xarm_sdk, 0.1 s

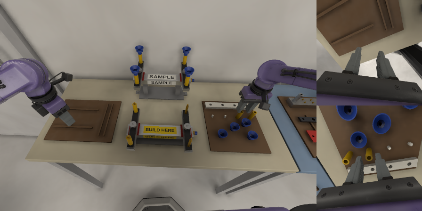R 494 -405 930, 0 0 -100, 9 100 0, 30. L 437 318 1002, 0 0 -100, -64 -77 0, 38. Base. Camera 125 -4 1464, 61 -3 -79, -5 -100 0
right.set_servo_cartesian([493.9, -405.4, 929.6, 179.8, -0.1, 174.7])
right.set_gripper_position(271)
left.set_servo_cartesian([436.8, 317.5, 1002.5, 180.0, -0.2, -39.8])
left.set_gripper_position(339)
base.move(0.0, 0.0, 0.0)

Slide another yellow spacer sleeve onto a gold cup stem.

right.set_servo_cartesian([494.0, -405.9, 905.7, 179.8, -0.1, 174.7])
left.set_servo_cartesian([436.9, 317.6, 1002.4, 180.0, -0.2, -39.8])
